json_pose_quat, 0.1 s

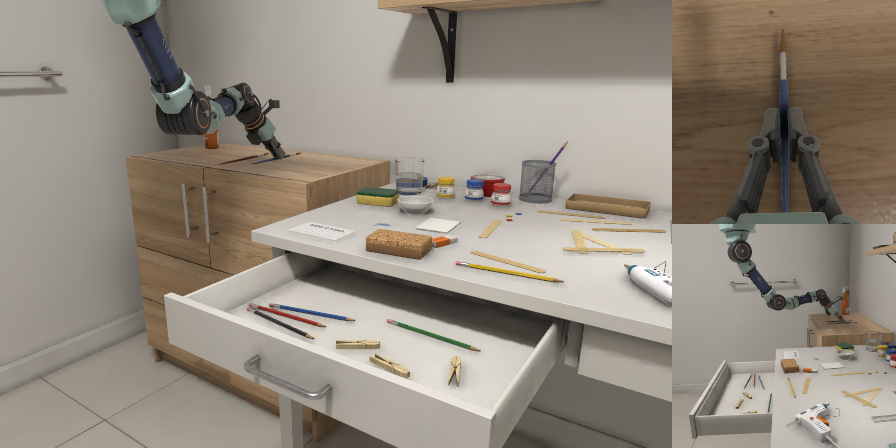R -204 622 187, 0 67 -74, 100 0 0, 7. Base. Camera 909 -587 435, -57 77 -28, 81 59 -1
{"arm": {"position": [-0.204, 0.622, 0.187], "rotation": [0.253, -0.660, -0.660, -0.254], "gripper": 0.007}, "base": [0.000, 0.000, 0.000]}

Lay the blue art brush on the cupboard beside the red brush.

{"arm": {"position": [-0.204, 0.622, 0.184], "gripper": 0.000}}
